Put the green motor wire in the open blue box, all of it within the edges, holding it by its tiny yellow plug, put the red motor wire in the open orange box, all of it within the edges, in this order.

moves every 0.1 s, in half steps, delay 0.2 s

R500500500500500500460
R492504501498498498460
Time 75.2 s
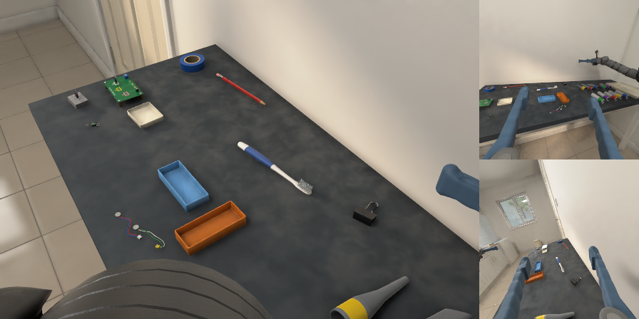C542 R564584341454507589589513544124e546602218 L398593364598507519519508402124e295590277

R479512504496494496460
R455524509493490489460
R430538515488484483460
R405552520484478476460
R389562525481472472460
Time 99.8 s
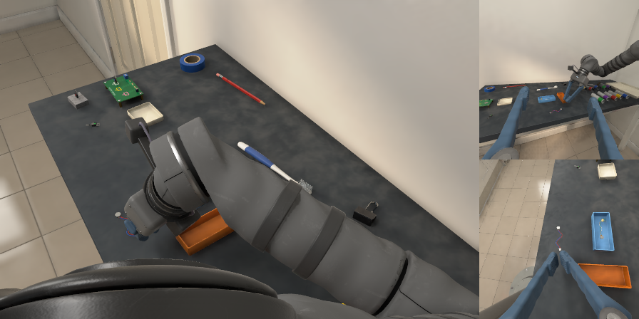C542 R458636364460583538570501572004e552603295 L398593364598507519519508402124e295590277

R467536527e484492537
R478532516e492494521
R489526509e497498508
R496520504
R498514502
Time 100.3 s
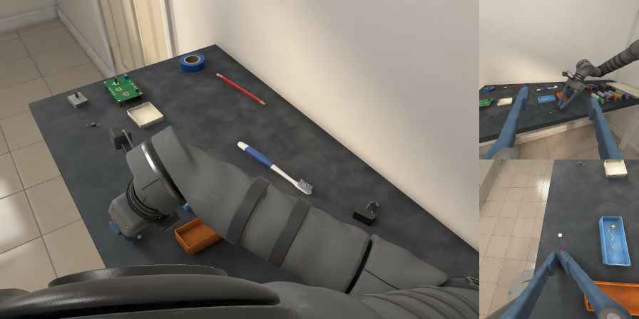C542 R452643369461584538570500571004e548602302 L398593364598507519518508402124e295590277

R500510500
R500506500
R502506500
R504508504
R507510507
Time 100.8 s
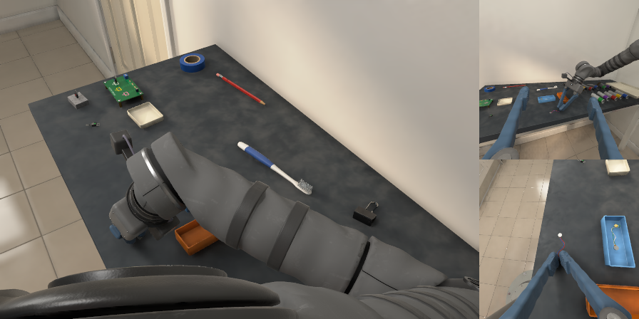C542 R452644369461584539570500571004e548602301 L398593364598507519519508402124e295590277

R509512509500500500500
R511514511
R511512509
R509510509
hold
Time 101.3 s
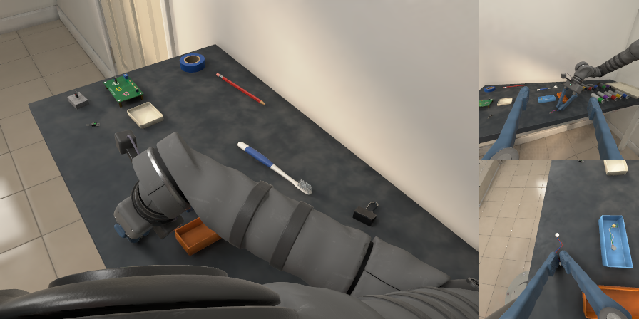C542 R453645370461583539570500571004e549602301 L397593364598507519519508402124e295590277

R509510509
hold
hold
hold
R504502502
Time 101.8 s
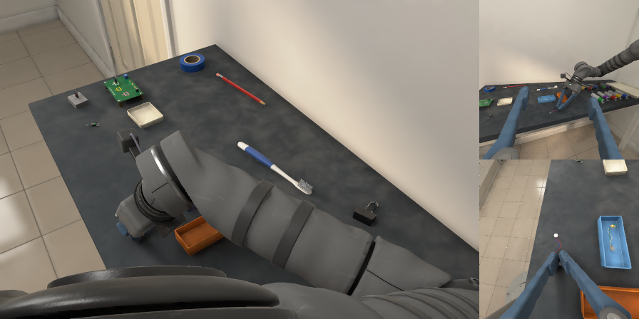C542 R454645371460583539570500571003e549602301 L397593364598507519519508402124e295590277

R500494500
R498484504
R493470507
R488452515
R486438521
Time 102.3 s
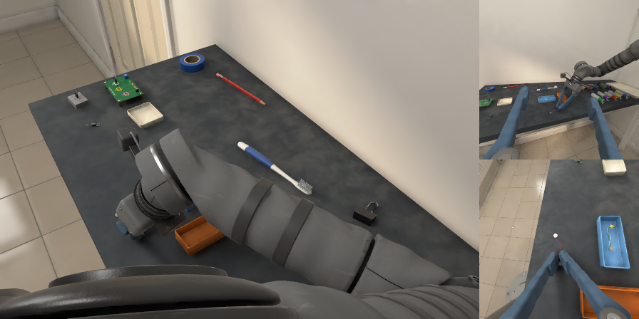C542 R454643372461583539570500571003e549601302 L398593364598507519518508402124e295590277

R485426527500502500500
R487420527500504500500
R498418522500512500500
R509420515500518500500e504456543
R517430508500524500500e514448536
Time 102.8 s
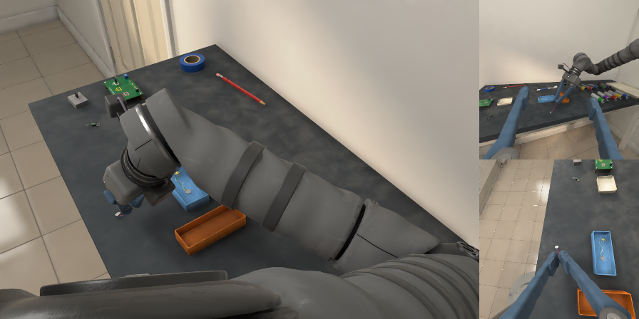C542 R451630376462583540572500570003e547597310 L398593364598507519519508402124e295590277

R524442502500524500500
R520458498500520500500
R516470498498516500500e512468515
Re509472513
R506490501
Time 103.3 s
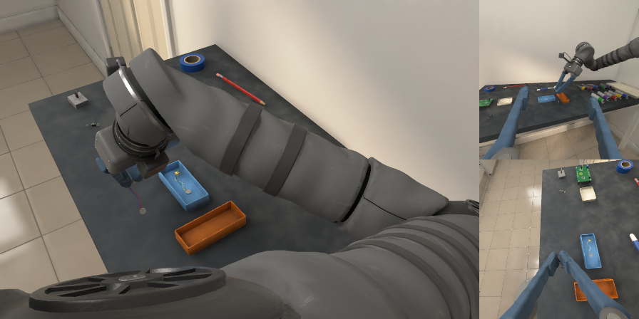C542 R455619376468583545581500559003e549589315 L398593364598507519518508402124e295590277

hold
hold
R500500500
hold
hold
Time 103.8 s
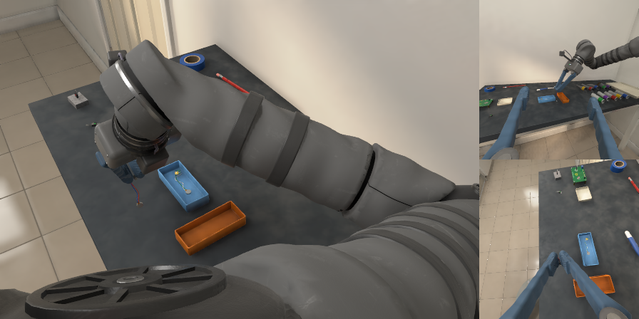C542 R455618377469584545582500557003e550586317 L398593364598507519519508402124e295590277

hold
hold
hold
hold
hold
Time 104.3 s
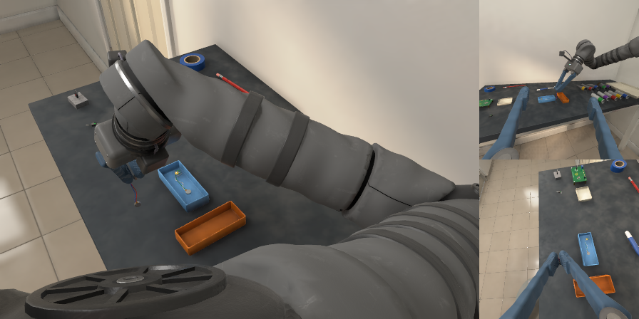C542 R455618377469584545582500557003e550586317 L398593364598507519519508402124e295590277

hold
hold
hold
hold
R513500493
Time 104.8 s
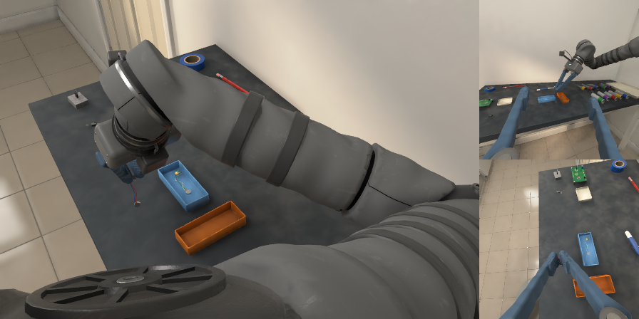C542 R455618377469584545582500557003e550586317 L398593364598507519519508402124e295590277

R528502485
R551502473
R570502463
R585502456
R589506455
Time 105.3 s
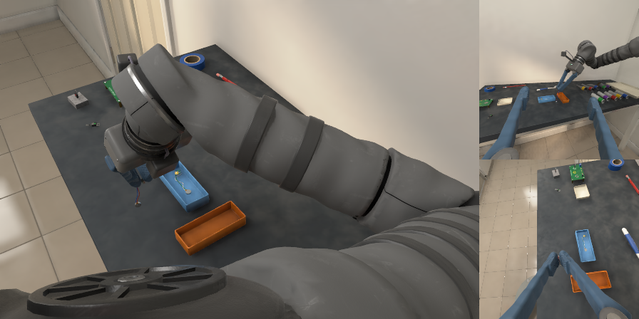C542 R461618373469584545582500557003e556585311 L397593364598507519519508402124e295590277

R579518460
R564532468
R544546482500500500500
R530552497
R531548513
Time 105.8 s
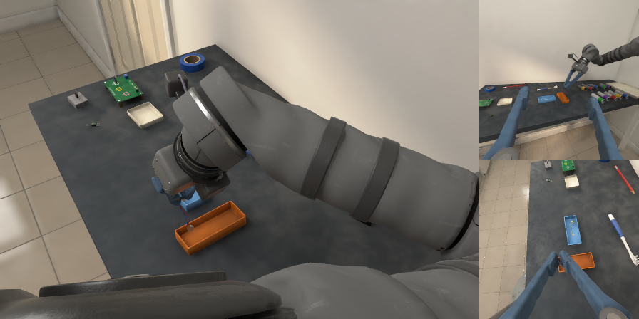C542 R476622366469584545582500557003e568578296 L397593364598507519519508402124e295590277

R536540524
R541536530
R541538534
R539544532e507494489
R533548530
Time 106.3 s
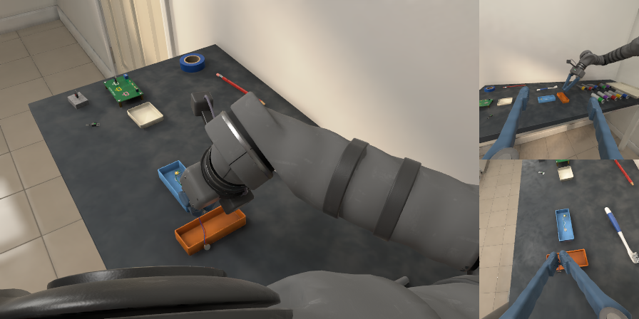C542 R482630370469584545582500557003e570578292 L398593364598507519519508402124e295590277

R528550523
R522550518
R515546512
R509538507
R506524503
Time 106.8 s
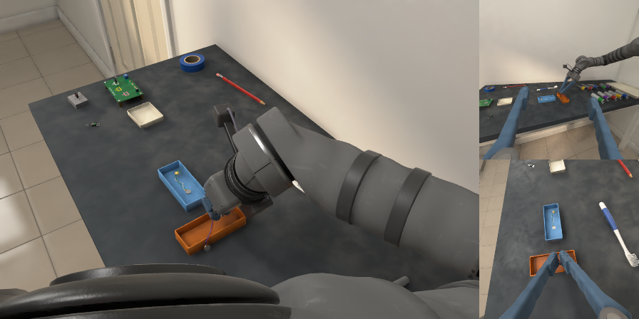C542 R488640375469584545582500557003e570579290 L398593364598507519519508402124e295590277

hold
R502506500
hold
hold
hold
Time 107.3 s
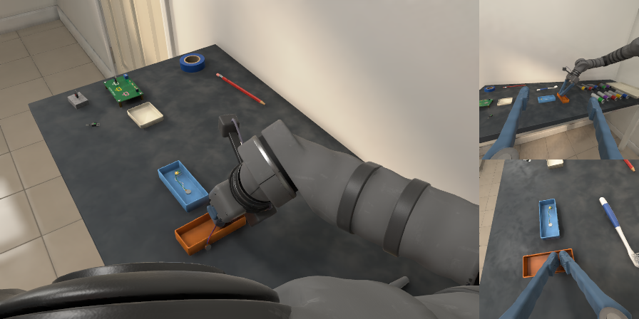C542 R488643375469584545582500557003e570580290 L398593364598507519519508402124e295590277

R496488496
R495472491
R489450485
R486436476
R481428468
R478426460
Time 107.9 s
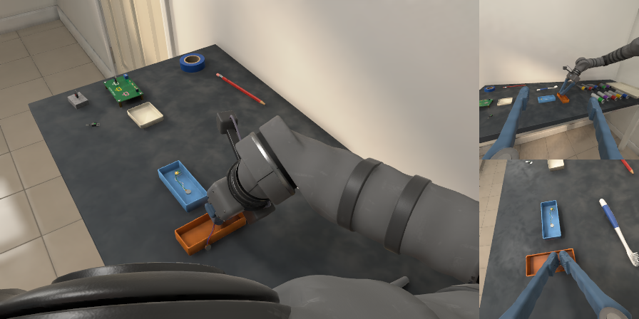C542 R487638374469584545582500557003e571578290 L398593364598507519518508402124e295590277

R475430453500500500500
R473434453
R471446465
R470460481500500500500
R470476497
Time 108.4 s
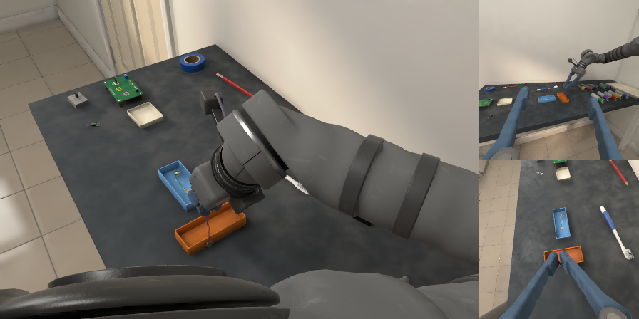C542 R483625366469583546582500557003e573573290 L398593364598507519518508402124e295590277

R473488507
R478494514
R482498514
R487500511
hold
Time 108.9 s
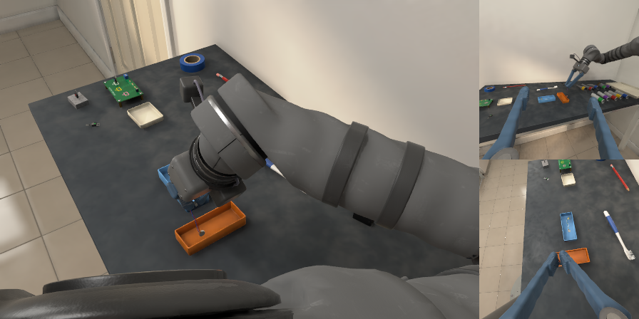C542 R478621366469583546582500557003e570576295 L398593364598507519518508402124e295590277

hold
R498500502
hold
hold
hold
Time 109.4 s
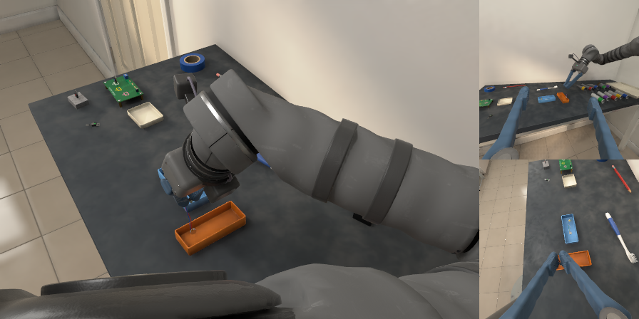C542 R477621367469583546582500557003e569577296 L398593364598507519519508402124e295590277

hold
hold
hold
hold
hold
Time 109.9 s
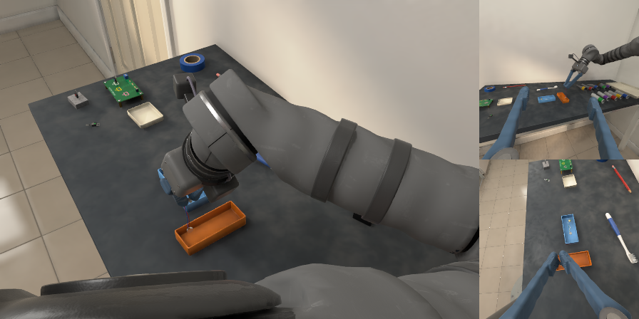C542 R477621367469583546582500557003e569577296 L398593364598507519519508402124e295590277

R502510500
R504522502
R509532507
R515538512
R522536518
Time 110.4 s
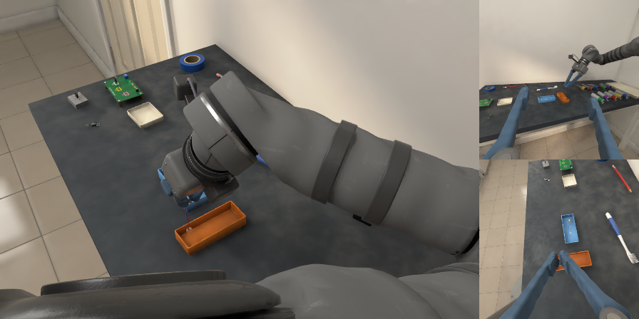C542 R477622367469583546582500557003e569578295 L398593364598507519519508402124e295590277

R530536525
R533536532
R532538538
R531544535
R529548533
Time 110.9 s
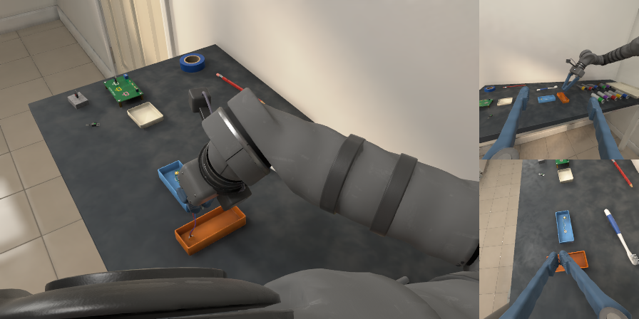C542 R481630371469584545582500557003e570578293 L398593364598507519519508402124e295590277

R524550525500500500500
R518550518
R513544511
R508538505
R506526503
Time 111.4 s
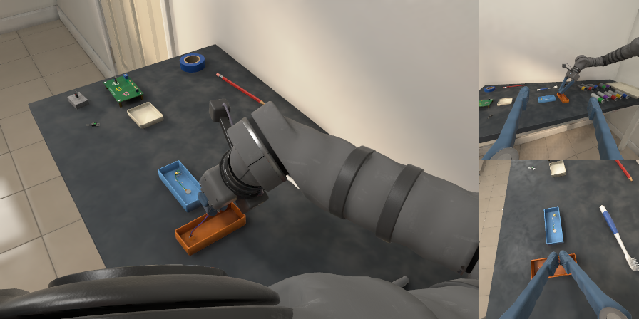C542 R486639377469584545582500557003e569581292 L398593364598507519519508402124e295590277

R502514500
hold
hold
hold
R504500498
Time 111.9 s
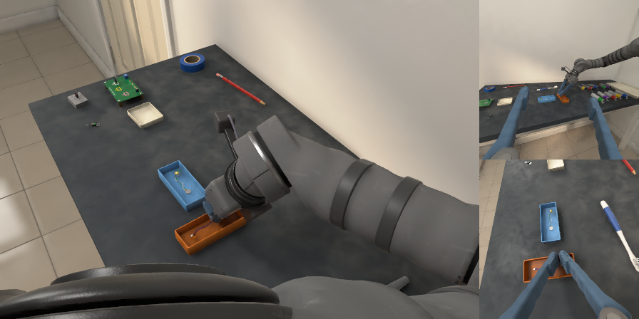C542 R487642377469583545582500557003e569582291 L398593364598507519519508402124e295590277

R508496497
R513496495
R515498495
R513502495
R508506497
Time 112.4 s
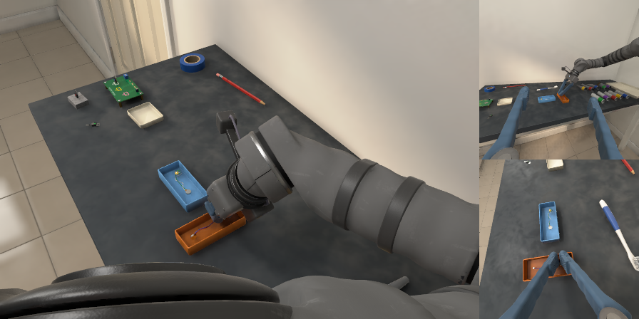C542 R488642377469583545582500557003e570581290 L398593364598507519519508402124e295590277

hold
hold
hold
hold
hold
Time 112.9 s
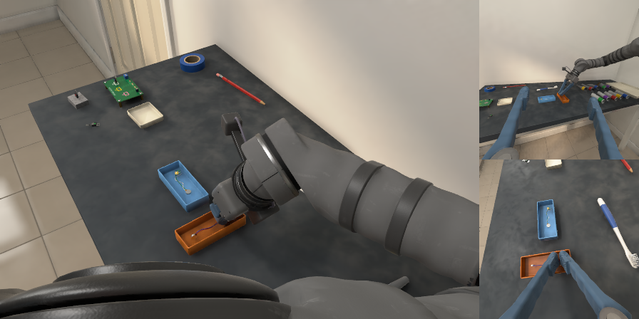C542 R489643376469583545582500557003e570580289 L398593364598507519519508402124e295590277

hold
hold
hold
R500500498500500500504
R498500498
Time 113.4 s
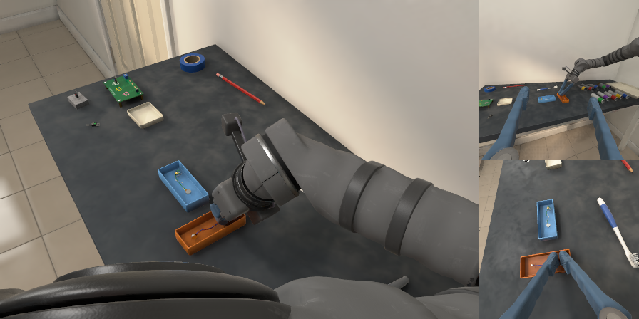C542 R489643376469584545582500557003e570580289 L398593364598507519519508402124e295590277

hold
hold
hold
R498498500
R498496500
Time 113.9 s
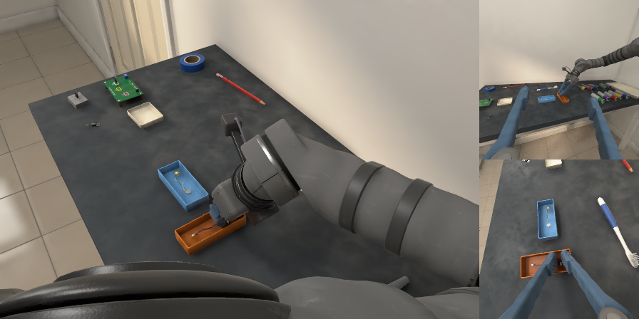C542 R489643376469584545582500557010e570580289 L398593364598507519519508402124e295590277

R500492500
R500484500
R500478500
R500480500
hold
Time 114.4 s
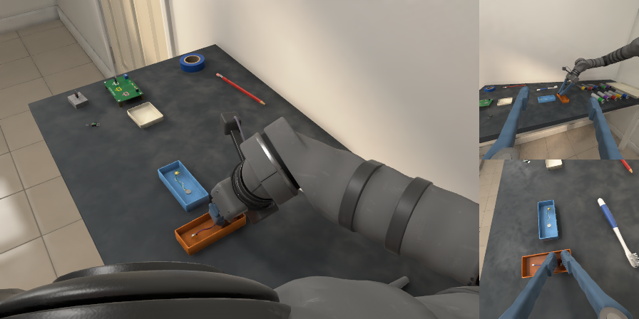C542 R489641376469584545582500557010e570579290 L398593364598507519519508402124e295590277

hold
hold
hold
R500484500500500500540
R500468500
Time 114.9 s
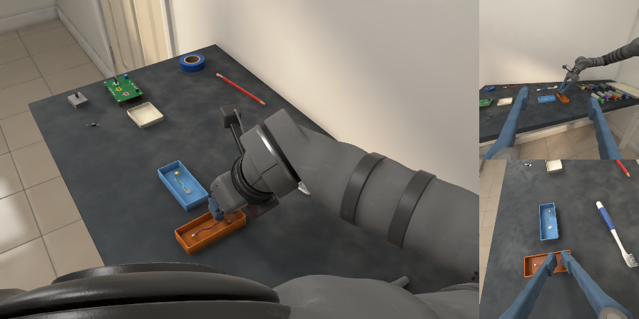C542 R489639376469584545582500557010e571579290 L398593364598507519519508402124e295590277

R500442498
R499426492
R501414474
R501408454
R499408430
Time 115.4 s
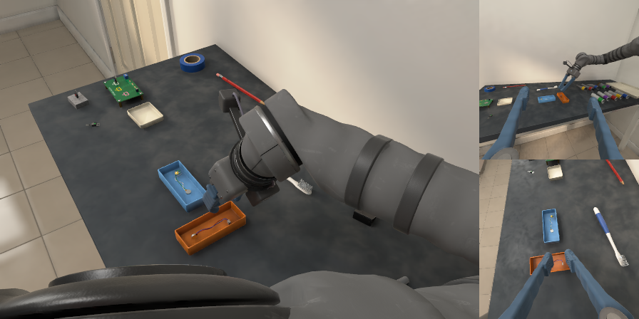C542 R489629375469583546582500557049e572574290 L398593364598507519518508402124e295590277

R499412411
R499420409
R500436420
R500458446
hold
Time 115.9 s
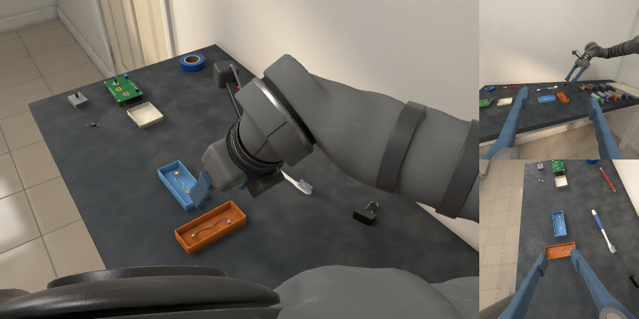C542 R489612360469583546582499557050e579559283 L398593364598507519518508402124e295590277

hold
hold
hold
hold
hold
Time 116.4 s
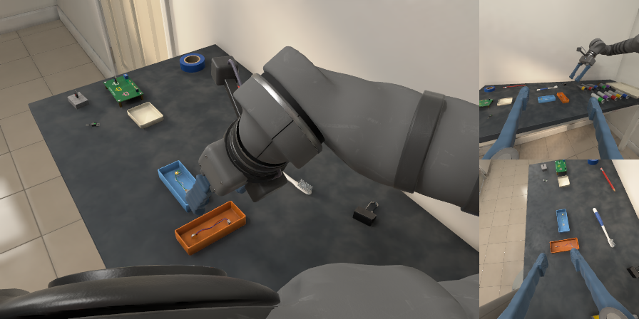C542 R489610356469583545582500557050e580555281 L398593364598507519519508402124e295590277

hold
hold
hold
hold
hold
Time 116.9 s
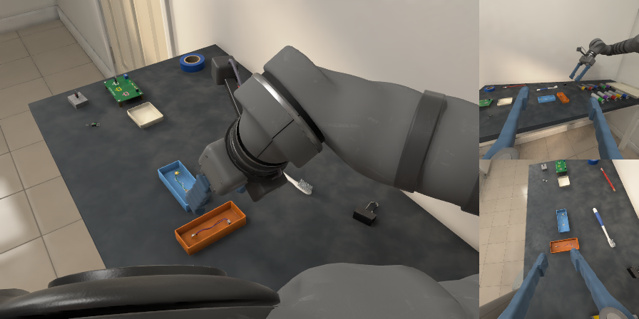C542 R489610357469583545582500557050e580555281 L398593364598507519519508402124e295590277

hold
hold
hold
hold
hold
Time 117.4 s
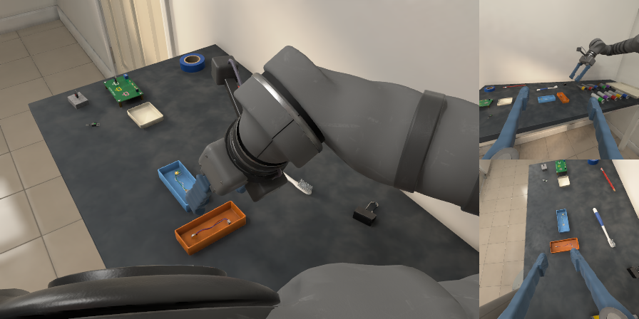C542 R489610357469583545582500557050e580555281 L398593364598507519519508402124e295590277

done
